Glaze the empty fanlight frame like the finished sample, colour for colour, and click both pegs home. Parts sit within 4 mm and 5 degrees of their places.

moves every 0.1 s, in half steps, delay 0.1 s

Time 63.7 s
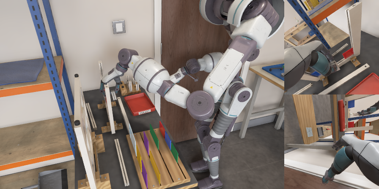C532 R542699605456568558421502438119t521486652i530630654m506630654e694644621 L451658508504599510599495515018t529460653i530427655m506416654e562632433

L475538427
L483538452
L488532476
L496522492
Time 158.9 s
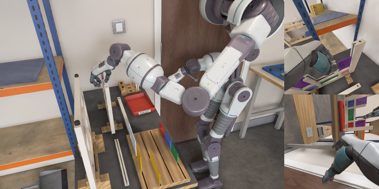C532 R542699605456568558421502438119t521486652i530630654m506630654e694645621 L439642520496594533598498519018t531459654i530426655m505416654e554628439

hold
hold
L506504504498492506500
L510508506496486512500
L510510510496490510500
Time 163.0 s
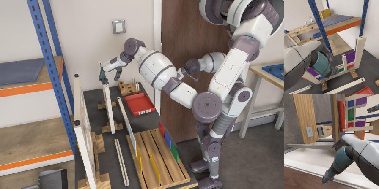C532 R542699605456568558421502438119t521486652i530630654m506630654e694644621 L457635507487596525596506526032t530469653i530416654m505416654e568628423

L570512423488498498500e565480429
L564518417486498496500
L552520411486500496500
L540524407488500498500
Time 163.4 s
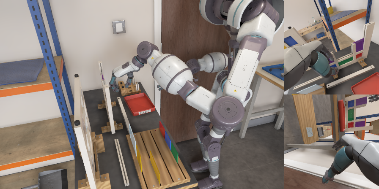C532 R542699605456568558421502438119t521486652i530630654m506630654e694644621 L472638490488598516596508526032t530469653i530416654m505416654e583624409

L532532405488498498500
L526534405488498498500
L520538404488500498500e563460449
L516544404490500498500e561458453
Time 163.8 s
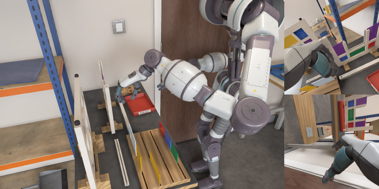C532 R542699605456568558421502438119t521486652i530630654m506630654e694644621 L479644470489599507596509526032t530469653i530416654m505416654e598617397

L512544404490500498500e557462459
L512548410492498500500e553468467
L510548424492498500500
L507550442494500500500
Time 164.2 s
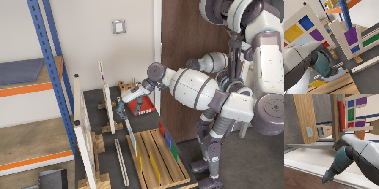C532 R542699605456568558421502438119t521486652i530630654m506630654e694644621 L482655449490600500596509526032t530469653i530416654m505416654e609610390

L505546468
L502538490
L500524500
L500510502
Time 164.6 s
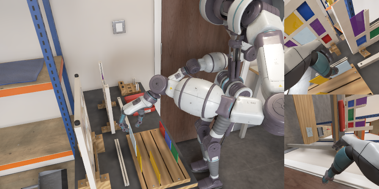C532 R542699605456568558421502438119t521486652i530630654m506630654e694644621 L483664443490600498596510526032t530469653i530416654m505416654e612611390

L500502500
L500502500
hold
hold
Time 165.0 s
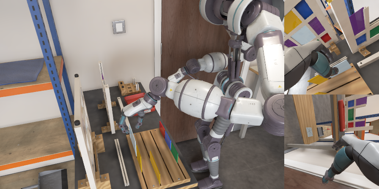C532 R542699605456568558421502438119t521486652i530630654m506630654e694644621 L482664443490600498596510526032t530469653i530416654m505416654e612611390

hold
L500508500
L500516498498498500500
L502524498
L500526498
